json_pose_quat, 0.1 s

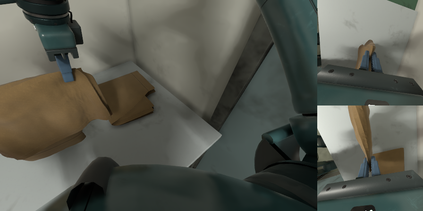R 433 83 1123, 8 21 -97, 96 26 13, 9. L 383 288 1127, 7 25 -96, 96 26 14, 8. Base. Head -20 49. Camera 103 -27 1320, 62 -23 -75, -34 -94 0
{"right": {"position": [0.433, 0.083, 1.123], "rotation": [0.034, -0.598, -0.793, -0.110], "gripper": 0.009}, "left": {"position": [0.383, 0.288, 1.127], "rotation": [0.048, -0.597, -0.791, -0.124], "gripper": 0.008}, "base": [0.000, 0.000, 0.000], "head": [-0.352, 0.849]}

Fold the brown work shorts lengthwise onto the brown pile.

{"right": {"position": [0.435, 0.083, 1.124], "rotation": [0.028, -0.605, -0.788, -0.111], "gripper": 0.006}, "left": {"position": [0.387, 0.290, 1.128], "rotation": [0.045, -0.600, -0.788, -0.129], "gripper": 0.006}, "head": [-0.352, 0.847]}
